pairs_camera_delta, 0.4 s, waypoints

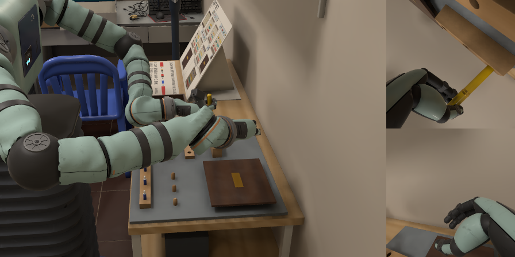R 98 5 988, -8 11 99, 100 -4 8, 30, tips 13 18 105, 20 60 105, 5 61 106. L 51 -74 1254, 67 -38 64, -75 -30 59, 5, tips 13 -28 104, 20 -45 107, 5 -45 105. Base. Camera 661, 0 -88 -48

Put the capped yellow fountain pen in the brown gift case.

R: position x=+0 y=+0 z=+0 grip=+20 thumb thumb_x=+0 thumb_y=-10 thumb_z=+0 index index_x=+0 index_y=+10 index_z=+0 middle middle_x=+0 middle_y=+10 middle_z=+0 | L: position x=-1 y=-19 z=-11 rotation rx=+0.1 ry=+0.0 rz=+0.0 grip=-5 thumb thumb_x=+1 thumb_y=-16 thumb_z=-6 index index_x=-2 index_y=+10 index_z=-4 middle middle_x=+0 middle_y=+5 middle_z=-2
